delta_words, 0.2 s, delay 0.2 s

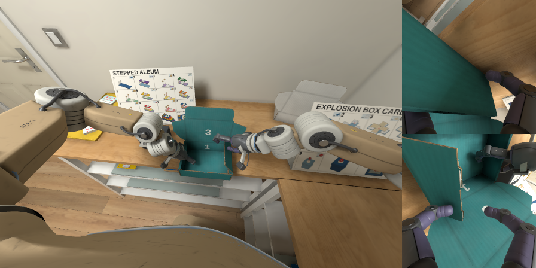R 84 445 313, -51 72 47, -78 -61 8, 48, tips 0 -33 130, 0 32 131. L -67 568 340, 27 89 37, -75 -4 66, 52, tips 0 35 133, 0 -34 132. Base. Head 12 50. Camera 575, 0 77 64, 100 0 0

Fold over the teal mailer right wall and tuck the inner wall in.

R left 3 down 1 tipaway 2 cw 1 tipleft 2 close 1t500502500i500501500 L left 2 down 11 near 2 tipaway 1 tipleft 1 open 18t500501500i500482507 B500500500
